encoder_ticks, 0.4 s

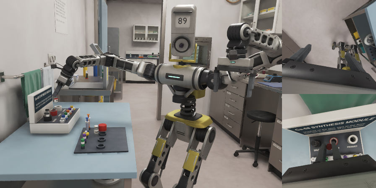R joints 118 61 -120 77 -100 70 55, 560 -498 990, 39 -31 -87, -62 -79 0, 18. L joints 5 120 15 104 124 -101 20, 325 396 1119, 0 0 -100, 0 -100 0, 110. Torso joints 356. Base. Camera 1135 682 1268, -72 -66 -21, -68 74 3
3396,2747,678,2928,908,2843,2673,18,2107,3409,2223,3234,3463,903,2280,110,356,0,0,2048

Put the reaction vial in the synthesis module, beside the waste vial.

3339,2745,677,2868,909,2788,2653,0,2107,3409,2223,3234,3463,903,2280,110,356,0,0,2048
